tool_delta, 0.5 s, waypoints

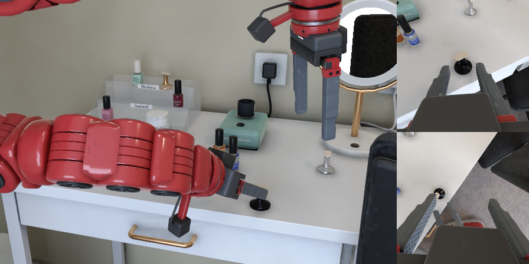R 172 249 660, 11 99 11, 24 8 -97, 80. L 84 391 700, 52 53 66, 78 0 -62, 40. Camera 446, 0 38 92, 100 0 0

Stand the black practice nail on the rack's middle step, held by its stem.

R500500500 L494499544
